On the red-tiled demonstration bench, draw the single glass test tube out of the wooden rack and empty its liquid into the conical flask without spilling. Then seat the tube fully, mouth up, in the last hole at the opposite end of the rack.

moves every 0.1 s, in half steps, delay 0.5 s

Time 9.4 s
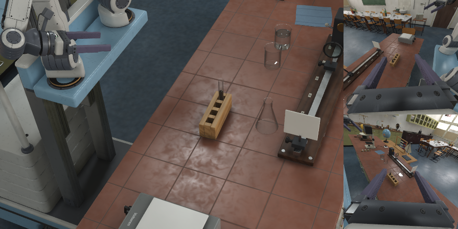C544 R438730560588531537542485411080e388694608 L495742690501536407400493496080e441696705

hold
R508504501496496501500
R521514505489490505500
R536526508480482510500
R549536513472476513500
R558544515467472512500
R560548518464470512500
R561550520464470512500
R561552522464472509500
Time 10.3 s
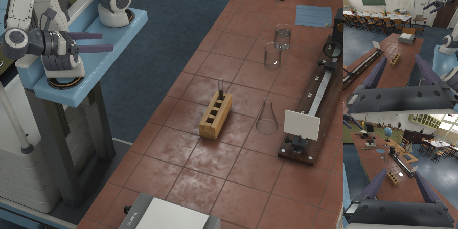C544 R440732561586534538546483413080e388694608 L495742690501536407400493496080e441696705

R559552524464472509500
R558552525463472507500
R556552529462470506500
R556552529462470503500
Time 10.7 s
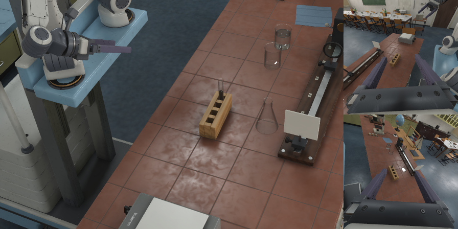C544 R450739563576548544561471426080e388694606 L495742690501536407400493496080e441696705

R554552530462470503500
R552552531462472503500
R551552532463472500500
R551552532463472500500
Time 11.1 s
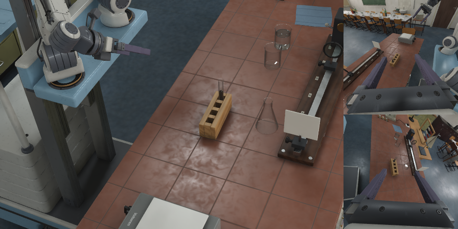C544 R460748567565562544574461446080e390694605 L495742690501536407400493496080e441695705

R548550532463470497500
R549550533463470497500
R548550535463470497500
R546550536462470496500
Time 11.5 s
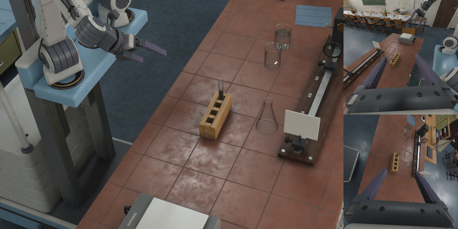C544 R470758573556573540583453470080e392694604 L495742690501536407400493496080e441696705

R545548534464470494500
R543546535462470493500
R543546535464472492500
R542546537464472492500
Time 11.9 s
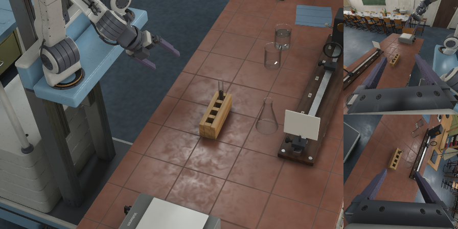C544 R478767578550580533585448497080e394694604 L495742690501536407400493496080e441696705

R539548536464472492500
R539546536465470489500
R539546536465470489500
R539544536463470487500
